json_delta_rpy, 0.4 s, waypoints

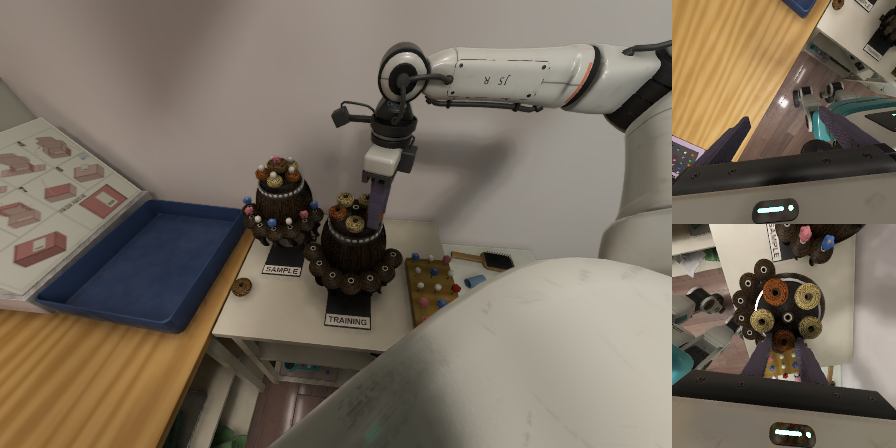R 386 -318 268, 0 0 -100, 53 -85 0, 42. L 208 309 511, 0 0 -100, 0 -100 0, 128. Base. Head -34 45. Camera 138 -46 600, 59 -39 -71, -56 -83 0

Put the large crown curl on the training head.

{"right": {"position": {"x": 0.1, "y": 1.0, "z": 23.5}}, "left": {"position": {"x": -0.3, "y": 0.2, "z": 0.2}}, "base": {"forward": 0.0, "left": -0.1, "turn_left": 0.0}}
